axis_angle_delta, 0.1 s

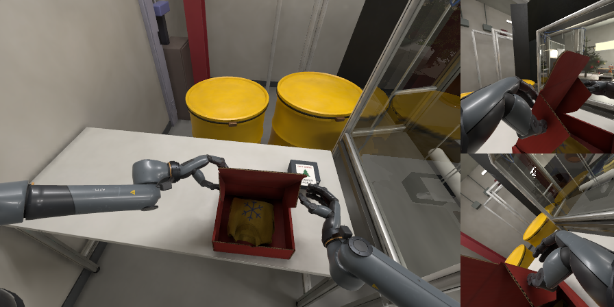R 508 -184 230, 71 70 -12, 68 -72 -12, 34, tips 16 22 124, 26 73 125, 6 73 125, -15 73 121. L 518 86 245, -5 -73 -68, -80 43 -41, 36, tips 16 -22 123, 26 -74 124, 6 -75 124, -15 -72 121. Base. Head 7 46. Camera 130 10 769, 69 8 -72, 12 -99 0

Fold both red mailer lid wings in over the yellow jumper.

right position: 0.0 0.0 0.0; rotation: 0.86 -0.34 -0.38 0.1; gripper: 4.0; thumb: 0.0 -0.5 0.0; index: 0.0 0.0 0.0; middle: 0.0 0.0 0.0; ring: 0.0 0.0 0.0
left position: -0.1 -0.1 0.0; rotation: -0.78 -0.24 0.58 0.2; gripper: 3.5; thumb: 0.1 0.0 0.0; index: 0.0 0.1 0.0; middle: 0.0 0.1 0.0; ring: 0.0 0.3 0.0
base: 0.0 0.0 0.0
